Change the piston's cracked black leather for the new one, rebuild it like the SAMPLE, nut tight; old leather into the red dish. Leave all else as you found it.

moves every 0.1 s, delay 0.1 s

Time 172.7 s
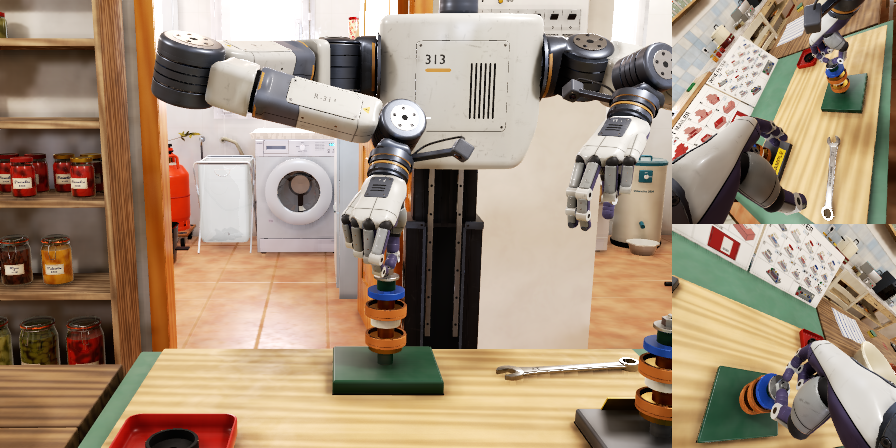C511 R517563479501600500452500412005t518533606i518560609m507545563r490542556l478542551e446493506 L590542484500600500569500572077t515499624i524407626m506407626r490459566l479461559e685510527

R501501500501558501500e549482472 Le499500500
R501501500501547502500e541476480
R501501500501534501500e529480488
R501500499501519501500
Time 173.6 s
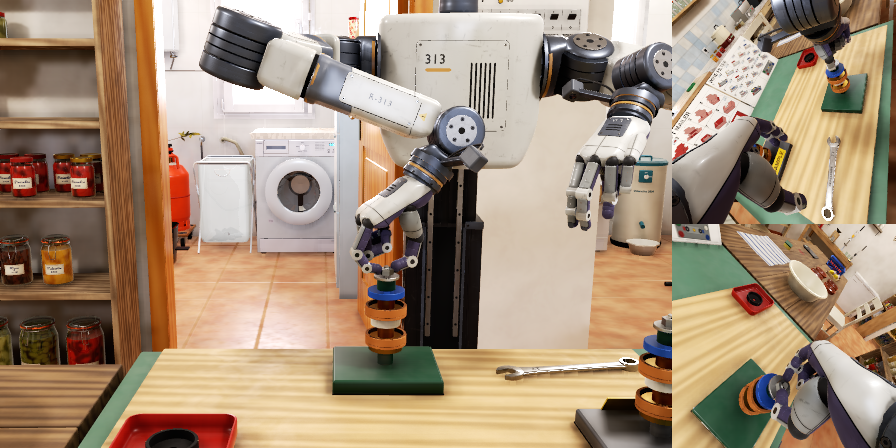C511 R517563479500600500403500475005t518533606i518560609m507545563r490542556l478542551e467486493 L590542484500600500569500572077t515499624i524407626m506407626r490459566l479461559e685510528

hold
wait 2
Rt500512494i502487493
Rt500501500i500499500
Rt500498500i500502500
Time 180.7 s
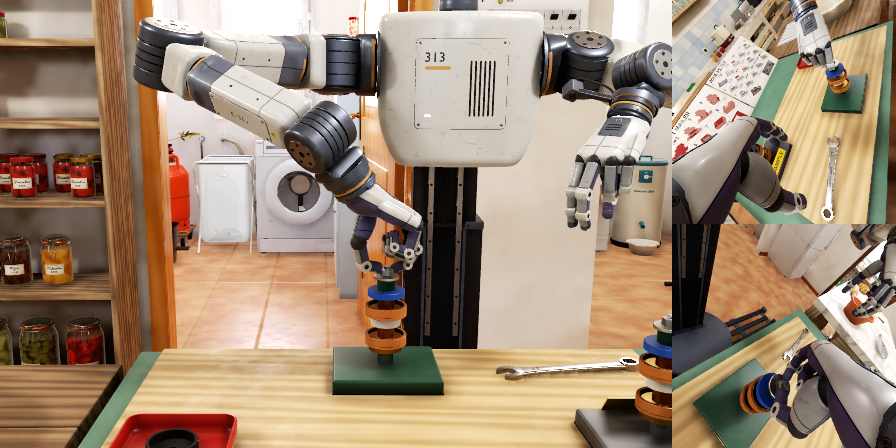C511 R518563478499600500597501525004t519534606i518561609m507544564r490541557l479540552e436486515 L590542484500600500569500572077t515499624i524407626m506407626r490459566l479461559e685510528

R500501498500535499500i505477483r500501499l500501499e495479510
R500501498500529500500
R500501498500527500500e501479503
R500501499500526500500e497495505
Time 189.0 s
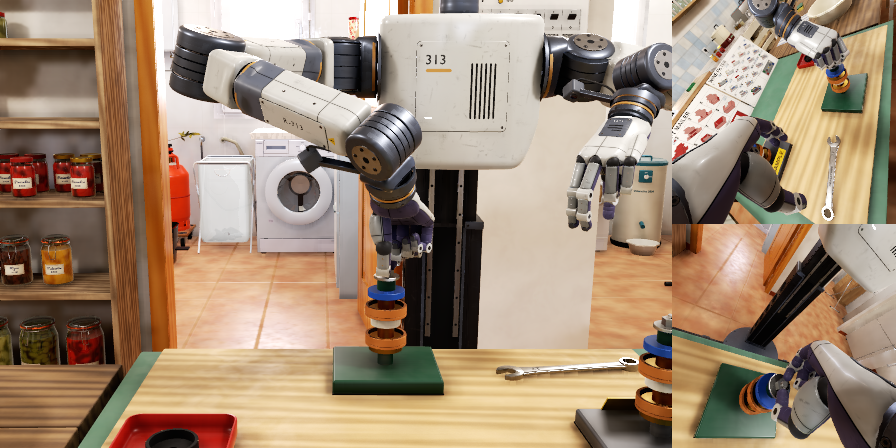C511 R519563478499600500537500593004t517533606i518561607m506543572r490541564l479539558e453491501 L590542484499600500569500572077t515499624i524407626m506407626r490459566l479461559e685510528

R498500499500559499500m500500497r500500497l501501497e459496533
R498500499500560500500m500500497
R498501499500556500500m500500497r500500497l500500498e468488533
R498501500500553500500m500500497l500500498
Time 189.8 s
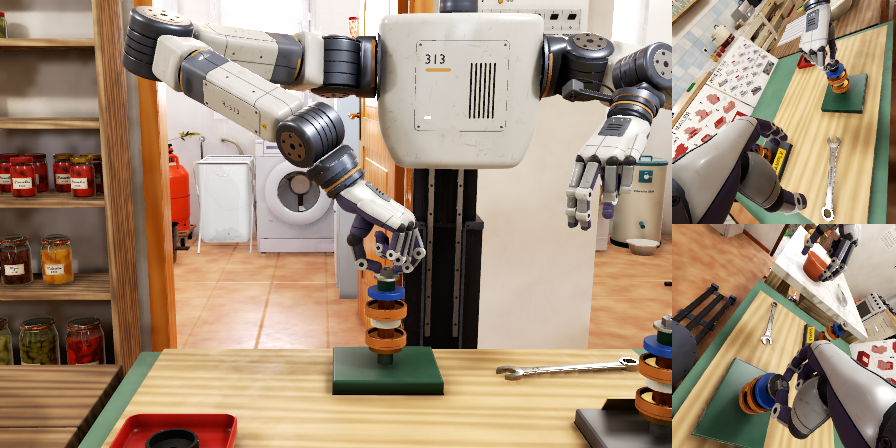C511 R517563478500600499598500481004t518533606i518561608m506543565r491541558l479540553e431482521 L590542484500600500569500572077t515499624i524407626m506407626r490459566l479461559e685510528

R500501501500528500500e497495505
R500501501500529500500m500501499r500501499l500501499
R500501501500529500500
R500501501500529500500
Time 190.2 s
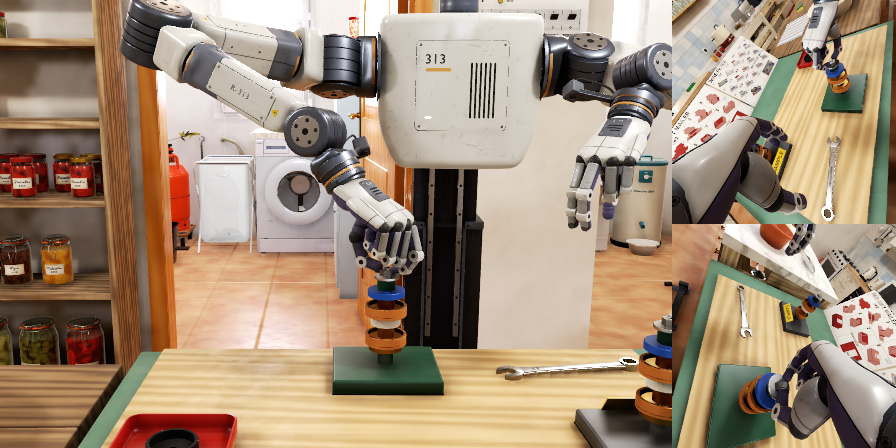C511 R517563478499600500584500446004t517533606i518560608m506545563r490542557l478541551e430479523 L590542484500600500569500572077t515499624i524407626m506407626r490459566l479461559e685510528

R500502501500532500500
R500502501500541500500
R500501501500548500500e515521480
R501501501500552500500
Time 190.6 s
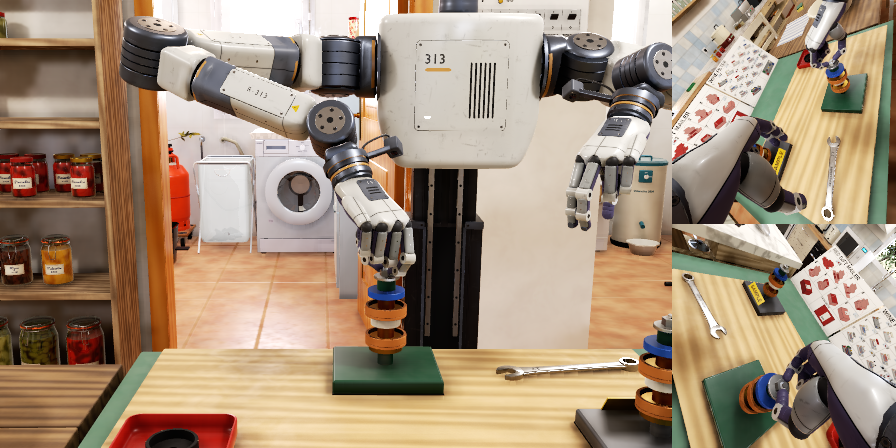C511 R517563478500600500552500415005t517533606i518561608m506545563r490542556l478542551e429488524 L590542484500600500569500572077t515499624i524407626m506407626r490459566l479461559e685510528

R501501500500553500500
R501501500500548500500e534516465
R501501500500542501500
R501501500500536501500
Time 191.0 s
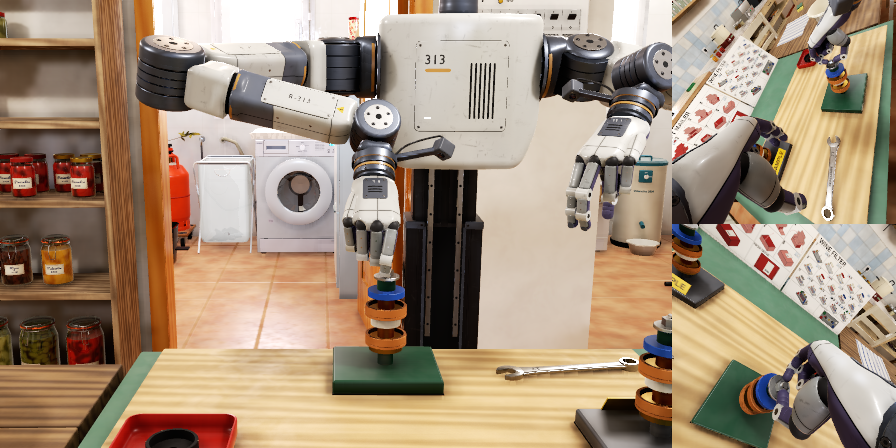C511 R517563479501600500486500401005t516533606i518560608m506545563r490542556l478542551e439494512 L590542484500600500569500572077t515499624i524407626m506407626r490459566l479461559e685510527

R501501500500530501500e527512480
R501501499501526501500
R501501499501522501500e521503486
R501501499501520501500e520494486
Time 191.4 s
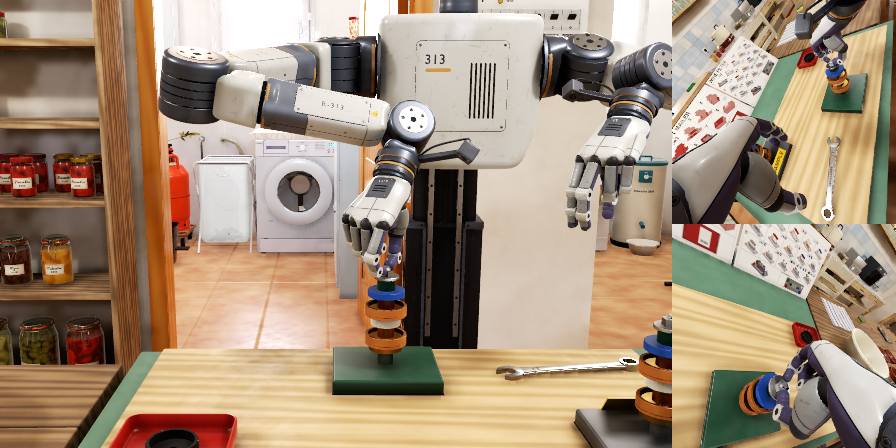C511 R517563479501600499446500416005t516533606i518560609m506545563r490542556l478542551e449499504 L590542484500600500569500572077t515499624i524407626m506407626r490459566l479461559e685510528

R501501499500518501500e518489487
R501501499501517501500e518487488
R501501499501517500500e515487490
R501501499501516500500e516488491
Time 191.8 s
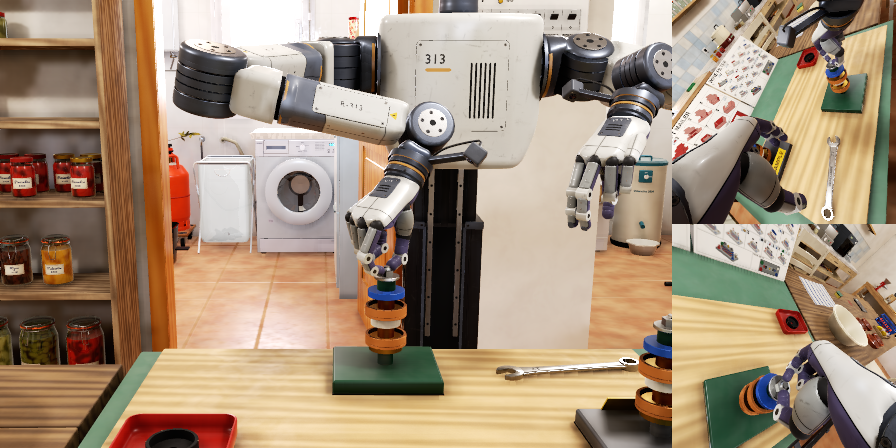C511 R517563479500600499427500431005t515533606i518561609m506545563r490542556l478542551e456495499 L590542484500600500569500572077t515499624i524407626m506407626r490459566l479461559e685510528

R501501499501516501500e516488491
R501501499501513501500e512491493
R501501499501509501500e508493496
R500501499501506500500t507522486i505478484r500501500
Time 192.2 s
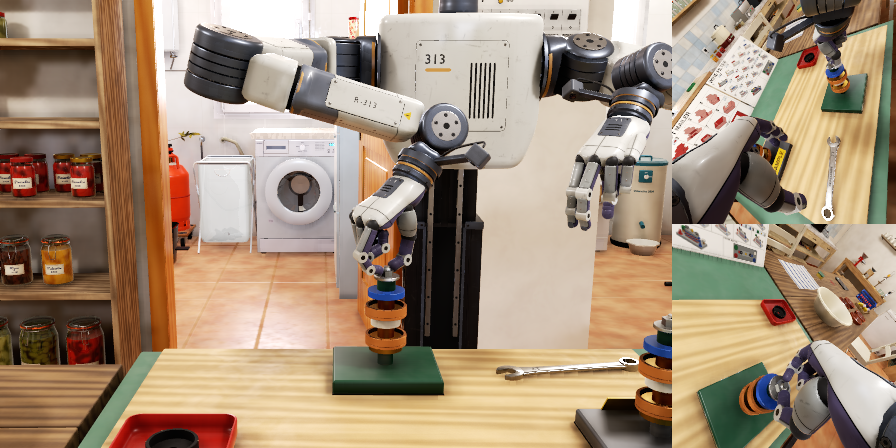C511 R517563479500600499415500447005t515533606i518561609m506545563r490542556l478542551e461491496 L590542484500600500569500572077t515499624i524407626m506407626r490459566l479461559e685510528

R500501499501506500500e506496497
R500501499500506500500
R501501499500506501500e507494497
R501501499501506501500
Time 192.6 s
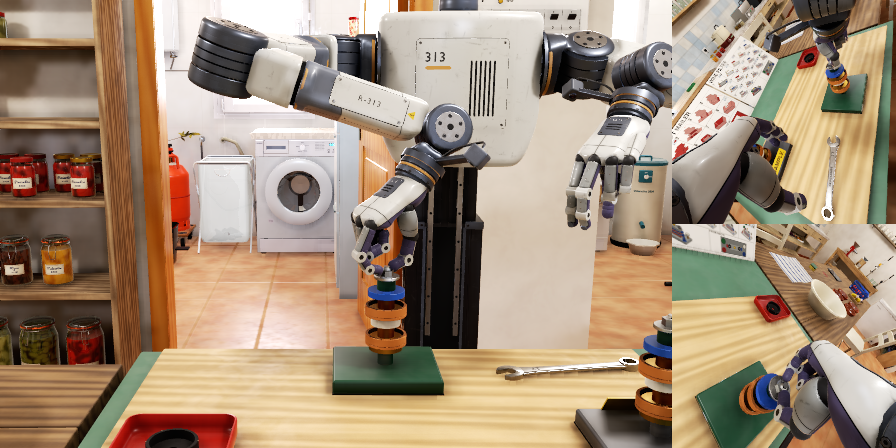C511 R517563479501600499412500453005t515533607i518561609m506545563r490543556l478542551e462489495 L590542484500600500569500572077t515499624i524407626m506407626r490459566l479461559e685509528

R501501499501506501500e507495497
R501501499501506500500
R500501499501506500500e506495498
R500501499501506500500
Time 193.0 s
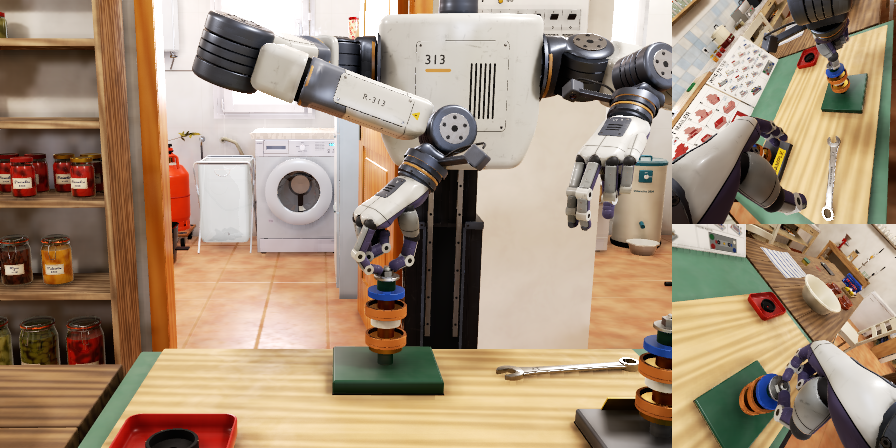C511 R517563479500600499408500460005t514533607i518561609m506545563r490543556l478542551e464487494 L590542484500600500569500572077t515499624i524407626m506407626r490459566l479461559e685510528

R501501499501506501500e507495497
R501501499501507501500t509523485
R501501499501507500500
R500501499501506500500
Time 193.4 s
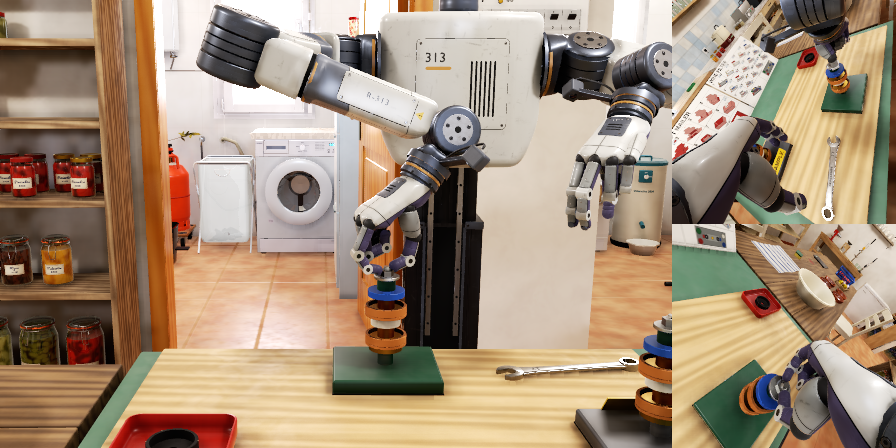C511 R517563479500600499406500466005t514533607i518561609m506545563r490543556l478542551e466485494 L590542484500600500569500572077t515499624i524407626m506407626r490459566l479461559e685509528

R500500499500499500500
hold
hold
hold
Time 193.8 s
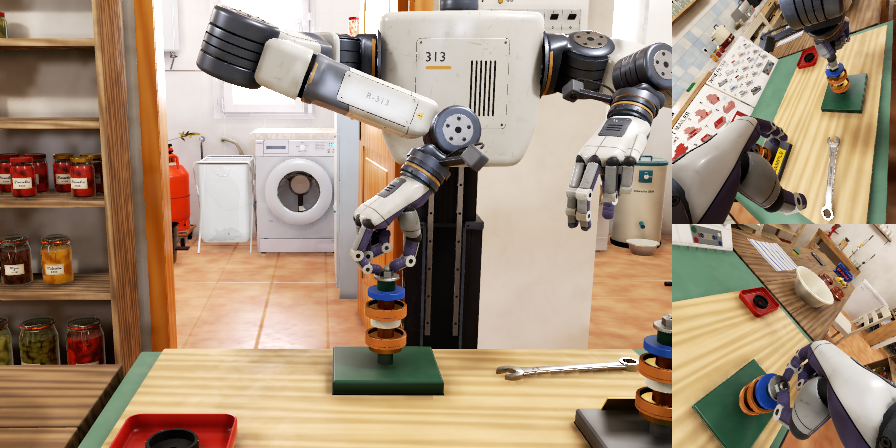C511 R517563479500600499406500467005t515533607i519561609m506545563r490543556l478542551e466485494 L590542484500600500569500572077t515499624i524407626m506407626r490459566l479461559e685509528

hold
R500500499500500500500
hold
hold
hold
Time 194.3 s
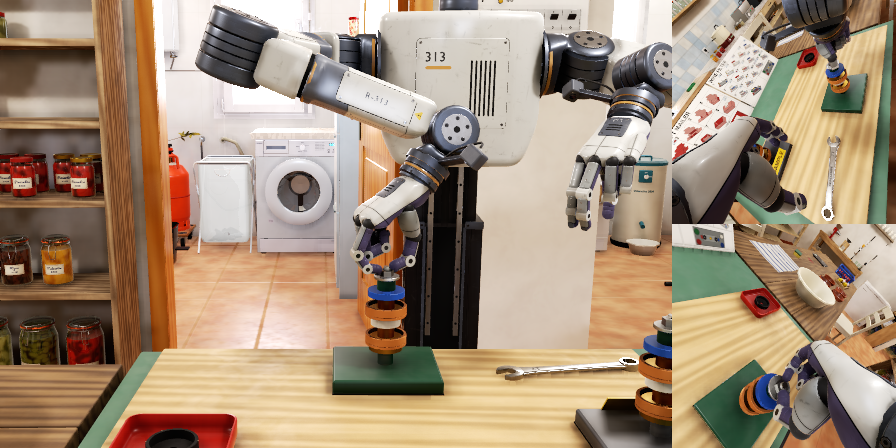C511 R517563480501600498406500466005t515533607i519561609m506545563r490543556l478542551e466485494 L590542484500600500569500572077t515499624i524407626m506407626r490459566l479461559e685509528

Rt507519489i503482488
Rt503508496i501492496
Rt500499500i500501500
Rt499496501i499503500
Rt500494501i500505500
Rt501491501i499508499m500499505r500500503l501498502
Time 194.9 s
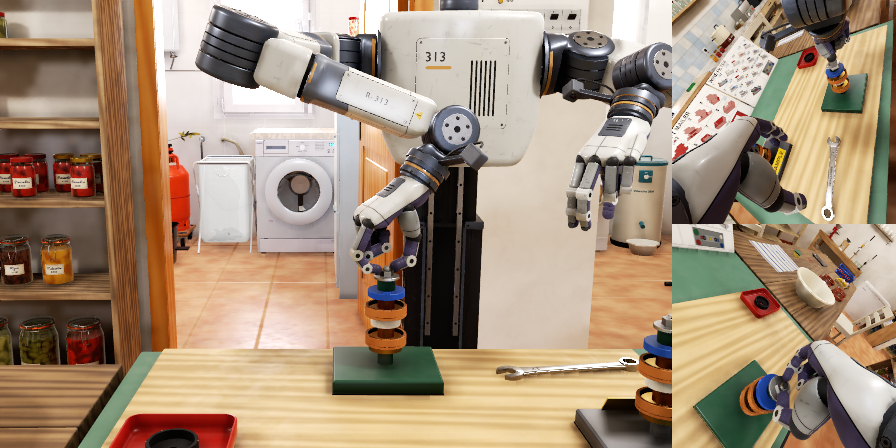C511 R517563479501600498406500467008t515531607i518562609m506545563r490543556l478542551e466485494 L590542484500600500569500572077t515499624i524407626m506407626r490459566l479461559e685509528

Rt501495500i499506499m500498507r500499504l500498505
Rt502499499i499503499m500498508r500496505l500499504
R500499501m500500506r500498505l500499503
R501491500502500501500m500500504r500500504l500500502e504488499
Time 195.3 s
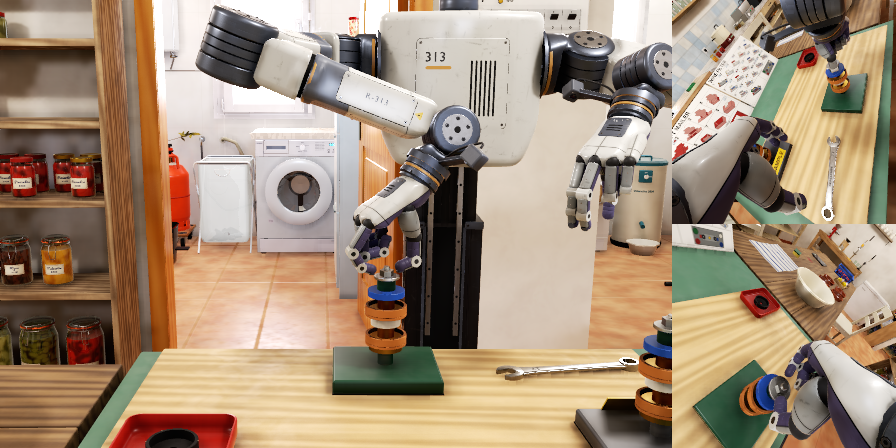C511 R517563479500600498406500467016t516525607i517569608m506543570r490540561l478540555e466485494 L590542484500600500569500572077t515499624i524407626m506407626r490459566l479461559e685509528

R500480499502501501500r500501503e504475501
R496473499m500500502r500500502l500500502e498472504
R488473501501499501500r500500502e485483509
R474479501501490500500l501500502
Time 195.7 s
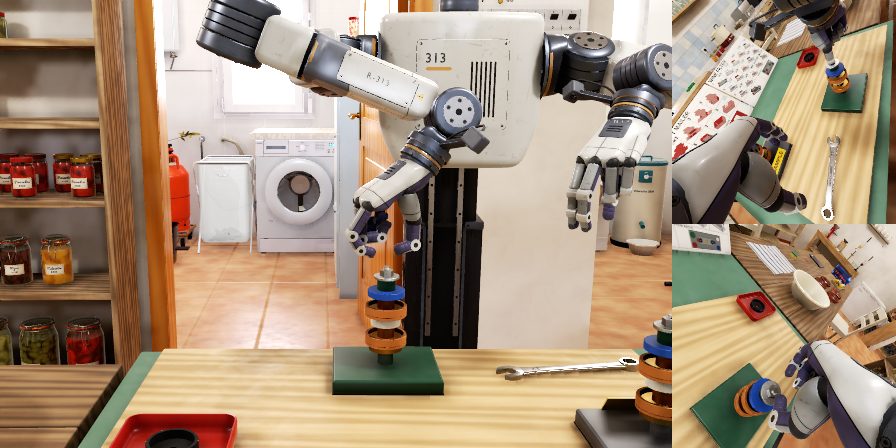C511 R516555479500600500405500468015t517526607i517568608m506543574r490541565l478539557e466478494 L590542484499600500569500572077t515499624i524407626m506407626r490459566l479461559e685510528

R459488501501479500500r500500501
R449493502500465499500l501500502
R446495502500454500500e424491565
R449495503500451500500e422499582
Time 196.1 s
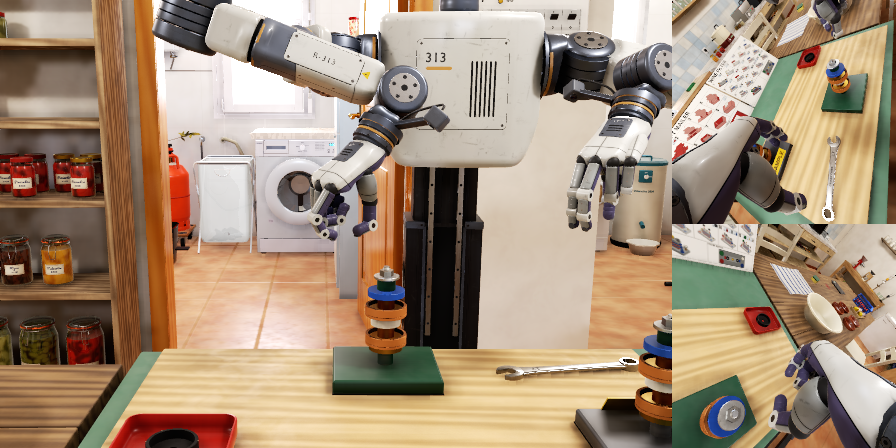C511 R500551480500600501422501438015t517526607i517568608m506543574r490541566l479539559e448474506 L590542484499600500569500572077t515499624i524407626m506407626r490459566l479461559e685509528

R453495503500452500500e429510595
R456496503500456500500e443522599
R461497502500461500500e460527591
R464497501500464500500
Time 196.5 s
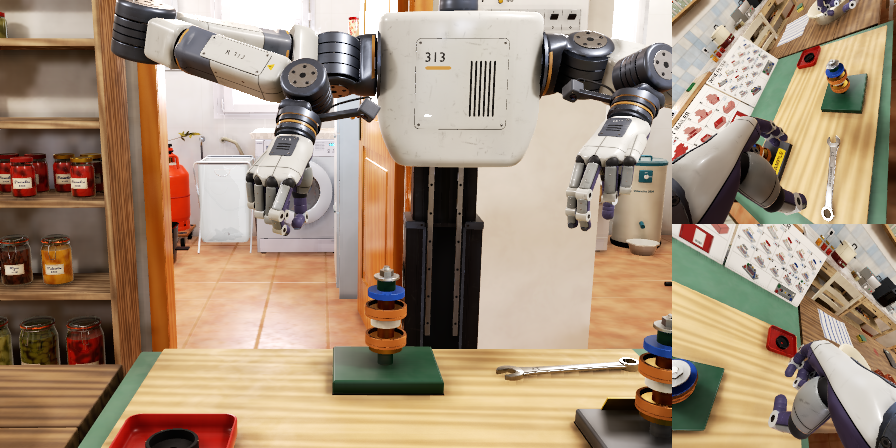C511 R482549481499600501473501404015t517526607i517568608m506543574r490541566l479539560e421476541 L590542484499600500569500572077t515499624i524407626m506407626r490459566l479461559e685509528

R466497501500465500500
R468498501500466500500
R469497501500467500500
R470498501500467500500
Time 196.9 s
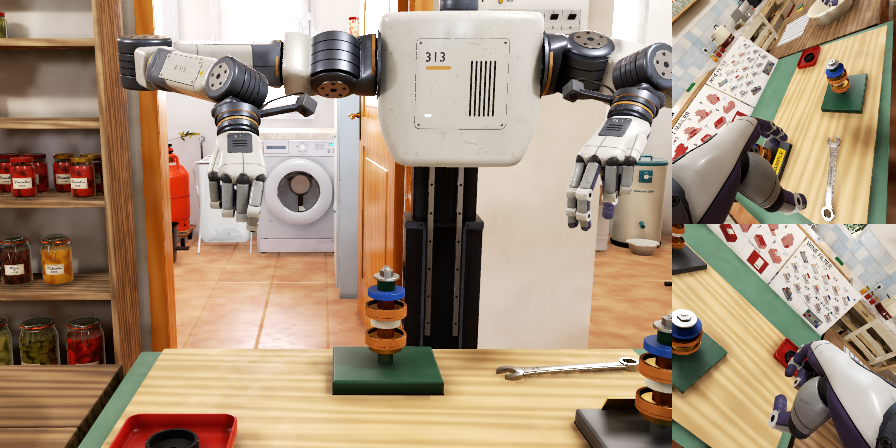C511 R469548482499600502519502402015t517526607i517568608m506543574r490541566l479539560e414488568 L590542484499600500569500572077t515499624i524407626m506407626r490459566l479461559e685509528

R471497500500468500500
R475498500499472500500
R485498500499482500500
R494500501500492500500
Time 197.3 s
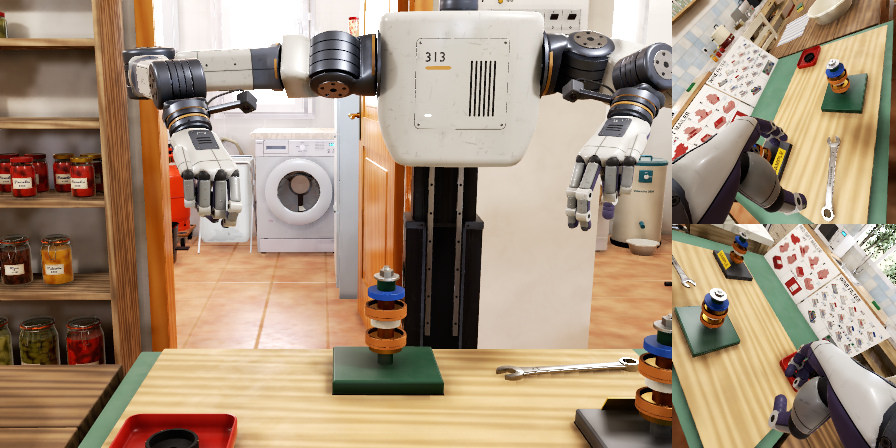C511 R458547482499600500556501417015t517526607i517568608m506543574r490541566l479539560e414493576 L590542484500600500569500572077t515499624i524407626m506407626r490459566l479461559e685509528

R500500501
hold
hold
hold
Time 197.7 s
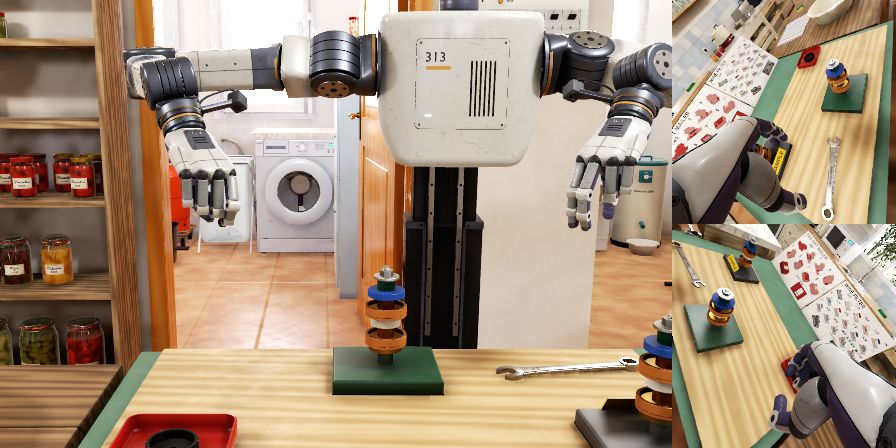C511 R458547482499600501559501419015t517526607i517568608m506543574r490541566l479539560e414493577 L590542484500600500569500572077t515499624i524407626m506407626r490459566l479461559e685509528

hold
hold
hold
hold
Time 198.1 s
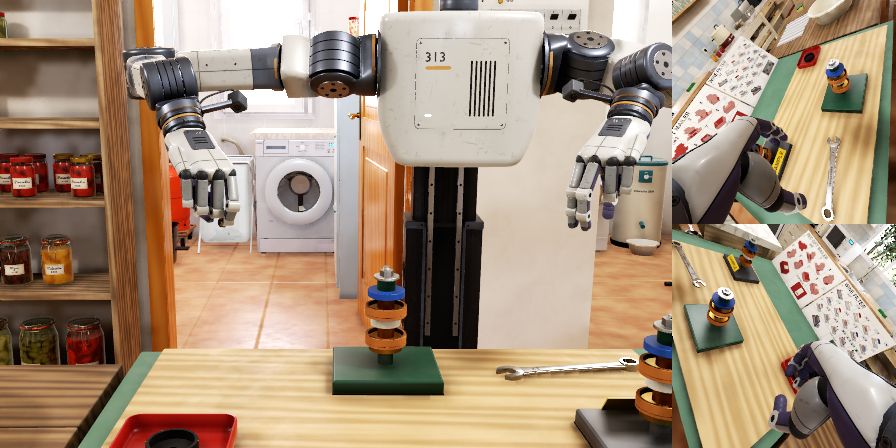C511 R458547482499600501559501419015t517526607i517568608m506543574r490541566l479539560e414493576 L590542484500600500569500572077t515499624i524407626m506407626r490459566l479461559e685509528

hold
hold
hold
hold
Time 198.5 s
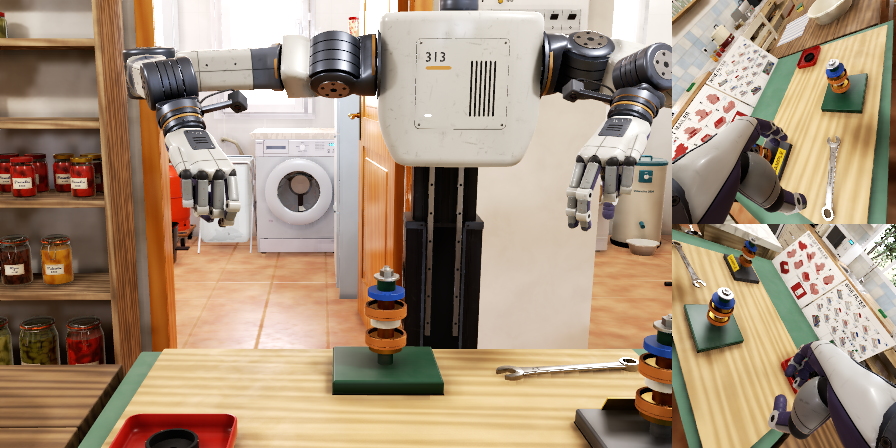C511 R458547482499600501559501419015t517526607i517568608m506543574r490541566l479539560e414493576 L590542484500600500569500572077t515499624i524407626m506407626r490459566l479461559e685509528

done
